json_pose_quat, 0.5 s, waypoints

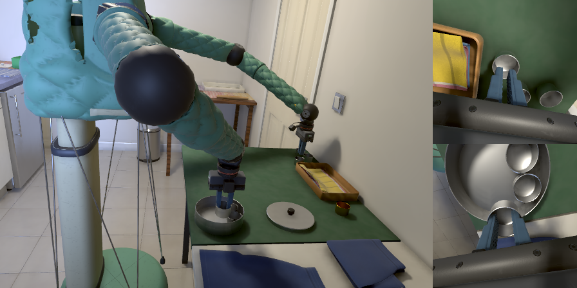R 420 -391 94, 0 0 -100, 100 0 0, 23. L 911 142 76, 0 0 -100, 0 100 0, 9. Base. Camera 226 -1238 646, 16 92 -36, 99 -14 9
{"right": {"position": [0.420, -0.391, 0.094], "rotation": [0.002, -0.706, -0.708, 0.000], "gripper": 0.023}, "left": {"position": [0.911, 0.142, 0.076], "rotation": [0.000, 0.002, -1.000, -0.002], "gripper": 0.009}, "base": [0.000, 0.000, 0.000]}

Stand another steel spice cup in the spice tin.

{"right": {"position": [0.420, -0.389, 0.081], "gripper": 0.031}}
